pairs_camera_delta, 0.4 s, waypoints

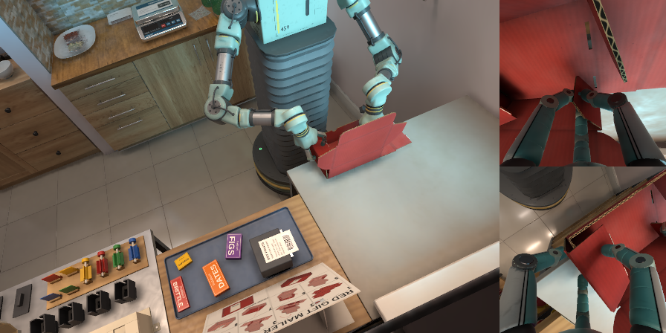R 259 -71 1171, 47 39 79, 71 38 -60, 56, tips 0 -34 146, 35 20 147, -30 17 146. L 482 -87 1162, 14 78 61, 79 -46 40, 0, tips 0 5 144, 4 -8 146, -6 -7 146. Base. Camera 1802, -16 -55 -82

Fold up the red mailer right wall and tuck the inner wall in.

R: position x=+1 y=+3 z=+3 rotation rx=+0.0 ry=+0.0 rz=+0.0 grip=+5 thumb thumb_x=+0 thumb_y=-5 thumb_z=+0 index index_x=-1 index_y=-1 index_z=+0 middle middle_x=-3 middle_y=+2 middle_z=+1 | L: position x=+0 y=+0 z=-2 rotation rx=-0.1 ry=+0.0 rz=+0.1 grip=+33 thumb thumb_x=+0 thumb_y=-22 thumb_z=-15 index index_x=-29 index_y=+22 index_z=-29 middle middle_x=+30 middle_y=+21 middle_z=-28 | base forward=+0 left=+0 turn_left=+0.0
